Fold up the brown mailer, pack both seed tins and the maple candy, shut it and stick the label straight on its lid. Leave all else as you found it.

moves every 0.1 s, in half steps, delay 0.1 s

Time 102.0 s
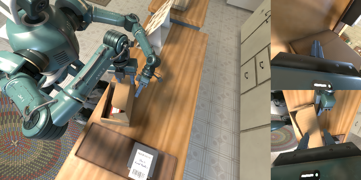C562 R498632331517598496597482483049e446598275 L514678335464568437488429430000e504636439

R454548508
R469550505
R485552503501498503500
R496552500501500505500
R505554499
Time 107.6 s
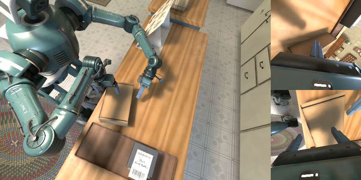C562 R476664335519598497597481484100e442612266 L517678334464568437488429430000e504636436

hold
hold
hold
R503502499
hold
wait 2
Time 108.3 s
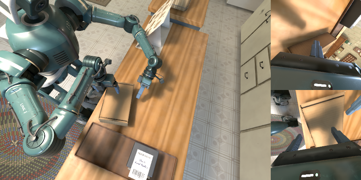C562 R476664335518598497597481484100e442612266 L517678334464568437488429430000e504636436

R514482452524522507494 L506468522
R525464404546544513483 L510436543
R531456377557554514500 L512424548
R531460382556552511486 L509434544e500462539
R533466387553552512500e401516464 L512450539e500472528
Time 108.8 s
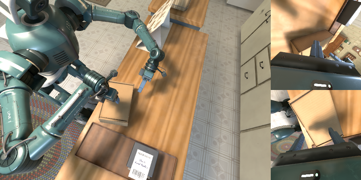C562 R480658320514597519590495457083e424617255 L518668340464569437488429430000e505631442

R529470390553552512486e421510477 L512466532503502499500e498482520
R529476394550550513500 L513478526503508495500e501486503
R529484397549548512488 L518486522504516489500e503484490
R530492400549546512500 L520488518508526482500e506478473
R529500401550548513494 L521490516512534475500e508472463
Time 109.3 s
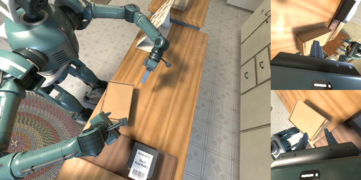C562 R488650291522581554561532428052e404620249 L522658348464571440482431430000e505625446

R527502405553552512500 L522490515513542469500e506468457
R525504408558558515495 L523492516515546465500e505464452
R525504413561560514500 L523490513516548463500e501462454
R525508417561560514496 L524492511516548463500e500462452
R525510417559558513500 L523494509517550462500
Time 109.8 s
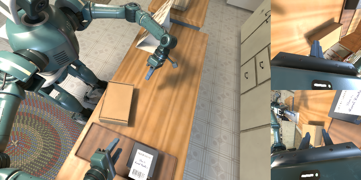C562 R495651266546552572519574435041e399625248 L528656352467587463439451438000e505617435

R524514419555554513496 L523496509517552462500
R524516422542544511500e502532504 L523494509517552462500
R521520427530530508496e521542508 L521496508518548464500
R521538431517516503500e545548514 L518496506515540470500
R519554435506506501497e571548520 L516498505511532476500
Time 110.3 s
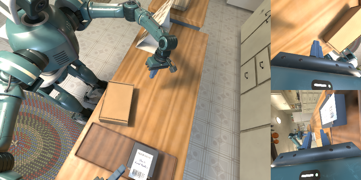C562 R501654245572527564490595471029e398633249 L534654355488599488406485469000e504609426

R516562449e576544528 L511500504507522483500
R511558465e576532528 L506500501504514489500
R506536482 L502498501
R503512495 L502500501501502498500
hold
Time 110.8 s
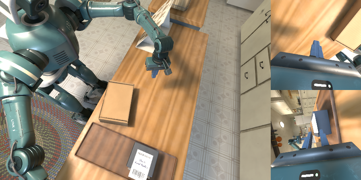C562 R504667233573526563489596474026e416642255 L536654355501600495401500487000e504607425

R502500501500500500500
hold
hold
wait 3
R498498499
hold
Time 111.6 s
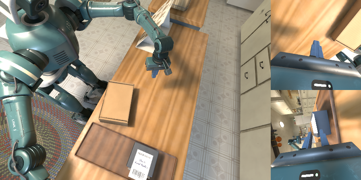C562 R504667233573526563489596473026e416642255 L537654356501600495401500487000e504607425

hold
hold
R522502515
R540502527500500500497e516512512
R540504530 L500500500
